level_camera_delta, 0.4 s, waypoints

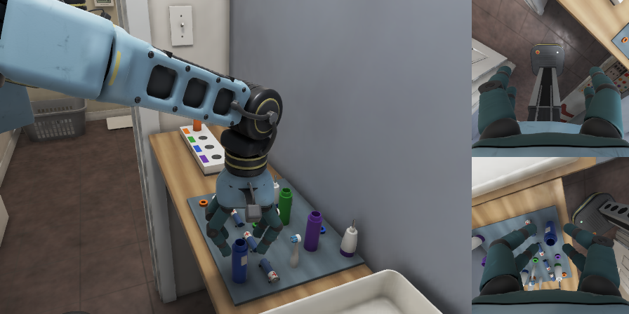R 17 376 413, -1 100 -1, -99 -1 -12, 38, tips 19 -27 131, 19 27 131, -19 28 131, -19 -28 131. L -348 217 787, 0 100 0, 83 0 -56, 112, tips 19 66 131, 19 -66 131, -19 -66 131, -19 66 131. Base. Camera 494, 1 48 88, 100 -2 0

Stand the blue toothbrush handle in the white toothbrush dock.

R500510500500501500501t500500500i500501501m500500500r500500500 L500500500500500500500 B500500500
